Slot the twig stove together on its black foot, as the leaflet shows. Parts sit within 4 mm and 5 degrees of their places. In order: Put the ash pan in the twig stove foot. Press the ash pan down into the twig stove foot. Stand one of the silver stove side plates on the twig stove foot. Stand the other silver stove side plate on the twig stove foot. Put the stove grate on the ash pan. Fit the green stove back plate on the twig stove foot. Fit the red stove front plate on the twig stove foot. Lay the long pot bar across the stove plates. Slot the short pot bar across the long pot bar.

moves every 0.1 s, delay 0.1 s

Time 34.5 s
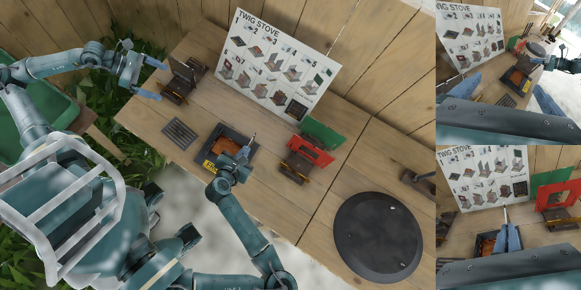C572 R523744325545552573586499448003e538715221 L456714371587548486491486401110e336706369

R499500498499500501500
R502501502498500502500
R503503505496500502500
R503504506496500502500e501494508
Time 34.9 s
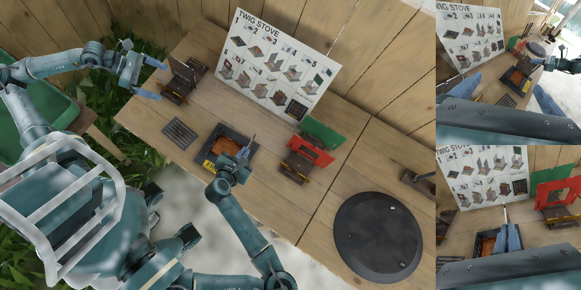C572 R523745325544554572586500448003e538715221 L456714371587548486491486401110e336706369

hold
hold
hold
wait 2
R500501500500500500531 L501503508501503500460
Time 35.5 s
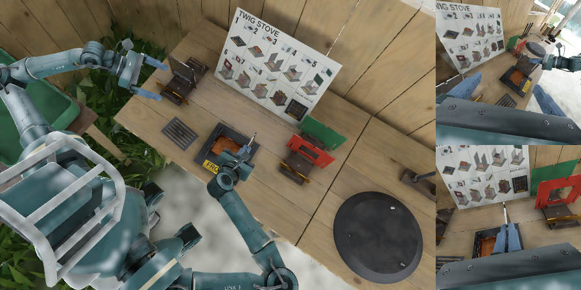C572 R524746327543557570586499448003e538713223 L456714371587548486491486401110e336705369

R500500501 L503508517502506501460
L505514528503510501460
R500497500 L507518536504514501460
R499490498 L507520541505516502460
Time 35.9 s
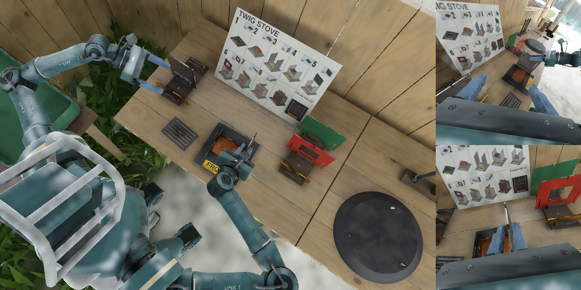C572 R524746327543557570586499448022e538713224 L457718379585549480483489402086e342715372

R500482496 L508520543506516502460
R508475492500496500500 L508520542506516501465
R517473488500491500500 L507520541505515501500
R527478485500487500500 L506517536505513502500
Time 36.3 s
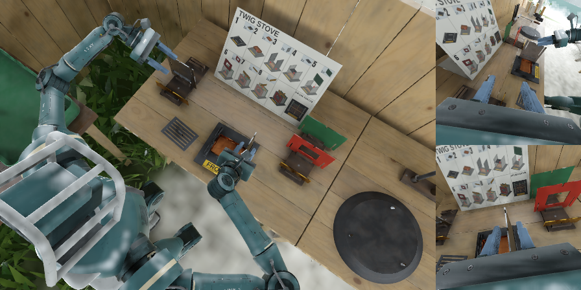C572 R525739325541558571587499450034e539710220 L460727398577553464460496409050e362727378

R534485484500485500500 L505514529504510501500
R536489483500484500500 L503510521503507501500
R535490484500484500500 L502507514503505501500
R530491486500486500500 L501503507
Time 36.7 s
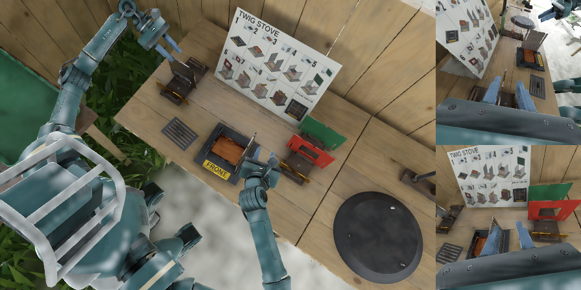C572 R539731318525558578595499470034e536704201 L462733411569556454445499417034e379725382

R523493489500489500500e495494487 Le501500500
R516495492500492500500 L499500501
R511497494500495500500
R505499497500497500500
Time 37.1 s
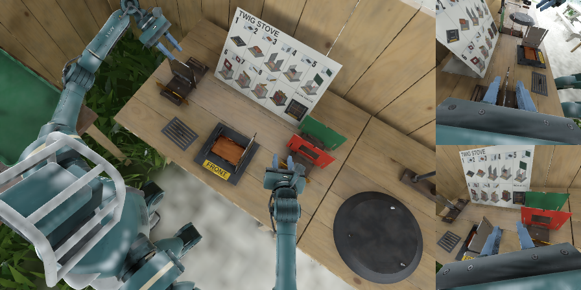C572 R550728313511558581599500487034e533702195 L462734413567558454443500418034e381724382

hold
hold
hold
L502509500
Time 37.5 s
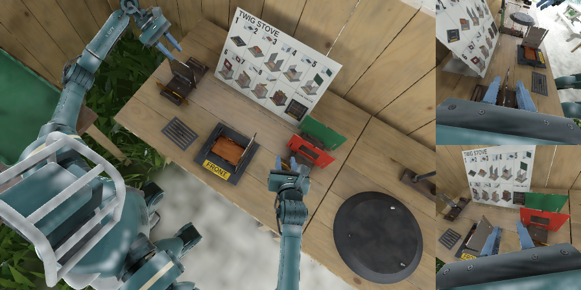C572 R551728313509557581599500489034e533702194 L462734413568558454443500418034e381724382

L504519500500499500500
L505524499
L505524498500499500500
L505520497
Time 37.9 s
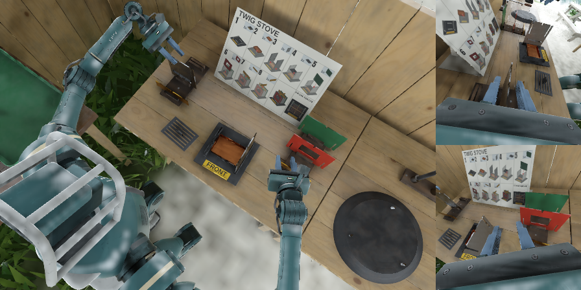C572 R551728313509558581599500490034e533703194 L463742413568558455444500417034e381727381

L504514498
L502507499
hold
hold
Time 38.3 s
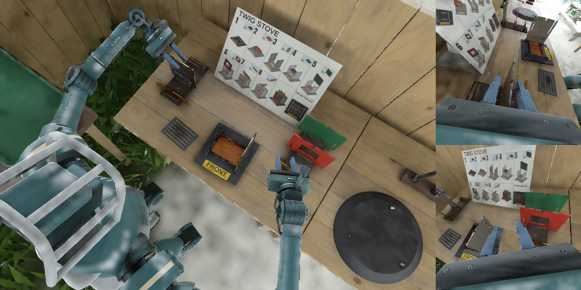C572 R551728313509558581599500490034e533702194 L465748412568558455445500417034e381730380

L500500500500500500467
hold
hold
hold
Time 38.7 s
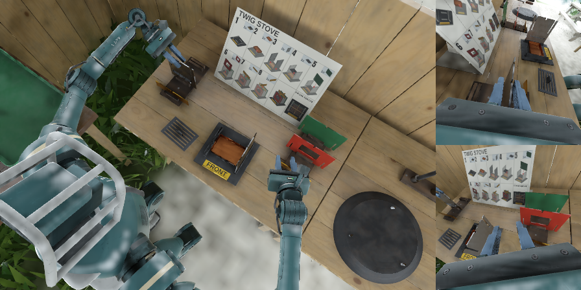C572 R551728313509558581599500490034e533702194 L465748412568558455444500417016e381730380

hold
hold
hold
hold
L500489500
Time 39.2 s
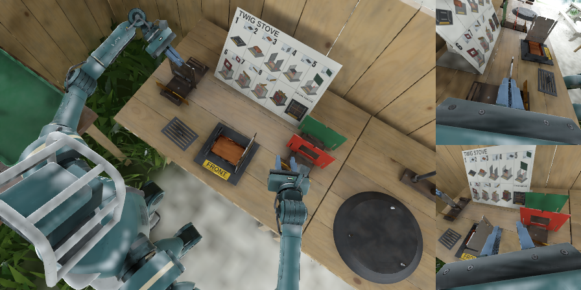C572 R551728313509558581599500490034e533702194 L465748412568558455444500417003e381730380

L500477499500499500500
L502465494500496499500
L505462488500492499500
L509471482500487499500
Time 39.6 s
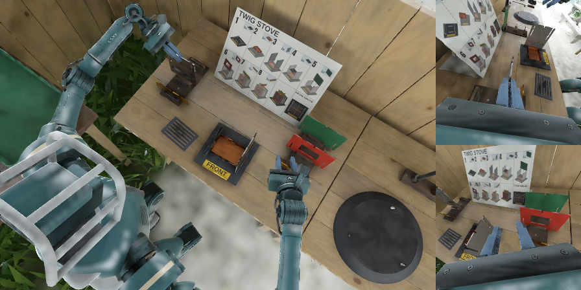C572 R551728313509558581599500490034e533703194 L466737410570558458448500414003e380727381

L513482477500484499500
L514490475500482499500
L513493474500482499500
L512495474500482499500
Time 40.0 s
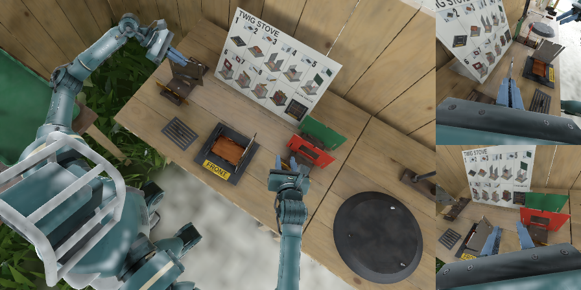C572 R551728313509558581599500490034e533703194 L472730400579557477471502404003e370728379

L512497474500482499500
L513498474499482498500
L512499473499482498500
L512500474500482499500e509507500
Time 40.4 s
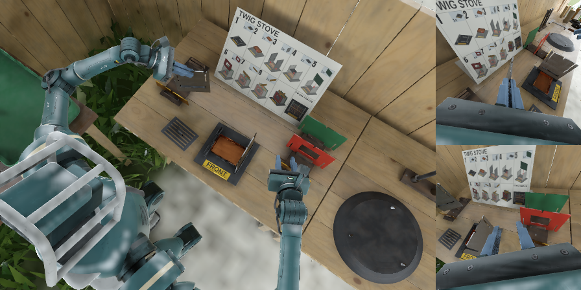C572 R551728313509558581599500490034e533702194 L477729389583555497495502400003e363727378

L512500474500482499500
L512501474499482499500
L511501475499482498500
L511502475499482498500
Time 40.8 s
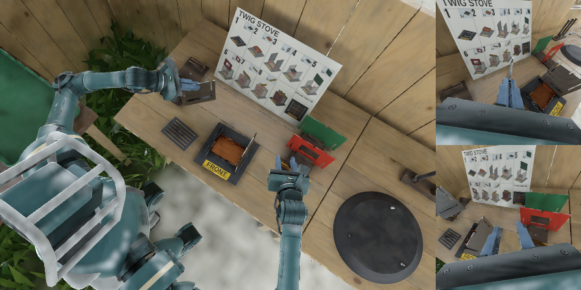C572 R551728313509558581599500489034e533703194 L483730376581554521524502403003e371732378

L510502474500482499500
L510502474500482499500
L510503474500482498500
L510503473500482498500e550499490
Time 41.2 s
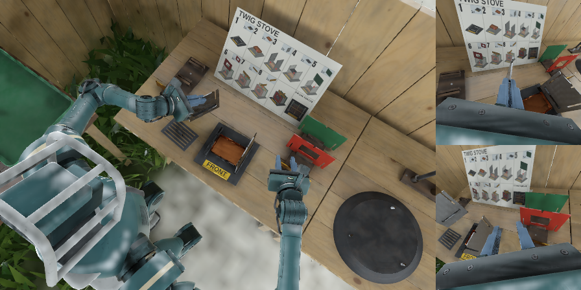C572 R551728313509558581599500489034e533703194 L488732365573553543550501413003e390739376

L510503472499482499500e550474498
L510502473500482499500e550461500
L509502475500482499500e550465492
L508502476500485499500e544464489
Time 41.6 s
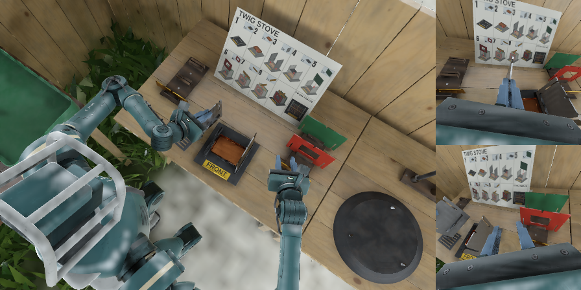C572 R551728313509558581599500489034e533703194 L492734353559552561572500430003e412731374

L507501477500488498500e538441491
L505500483500489498500e531435490
L503499490500491499500e522453488
L501500494500495500500e513477491
